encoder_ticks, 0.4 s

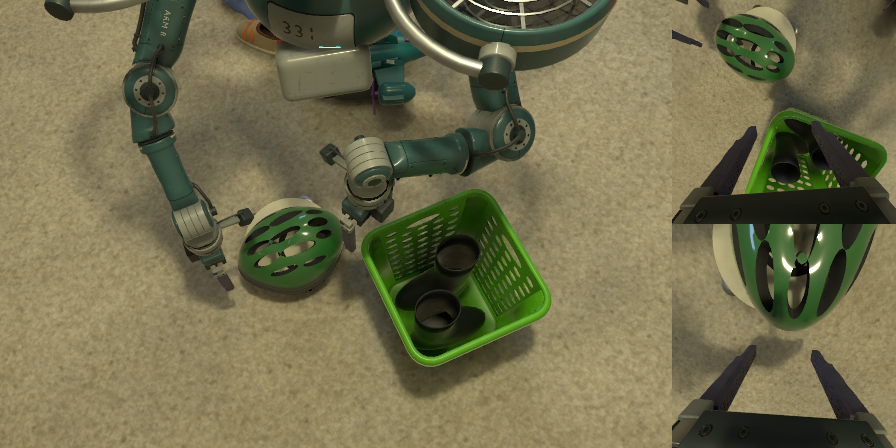R joints 57 16 -113 45 -93 46 -89, 354 -171 117, 0 0 -100, 82 58 0, 80. L joints 37 28 -52 112 -131 109 -56, 287 112 299, -1 -1 -100, -89 46 0, 80. Torso joints 17. Camera 726 217 1344, -38 -14 -92, -23 97 -5
2699,2235,765,2563,988,2572,1040,80,2471,2363,1453,3318,557,3286,1407,80,17

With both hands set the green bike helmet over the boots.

2700,2235,764,2564,987,2572,1042,80,2297,2387,1507,3406,518,3197,1570,80,16
